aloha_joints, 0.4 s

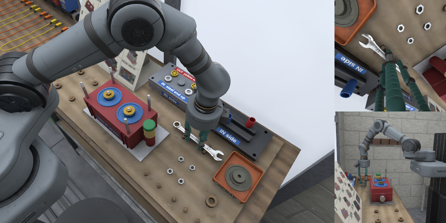R joints -26 68 54 90 -11 41 38, 511 -213 887, 0 0 -100, -100 2 0, 44. Torso joints 835. Base. Camera 155 -365 1560, 46 37 -81, 65 -76 2
[-0.457, 1.195, 0.948, 1.572, -0.186, 0.718, 0.667, 0.35, 0.835, 0.000, 0.000, 0.000]

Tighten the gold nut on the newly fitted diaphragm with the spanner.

[-0.461, 1.198, 0.959, 1.573, -0.181, 0.701, 0.671, 0.35, 0.835, 0.000, 0.000, 0.000]
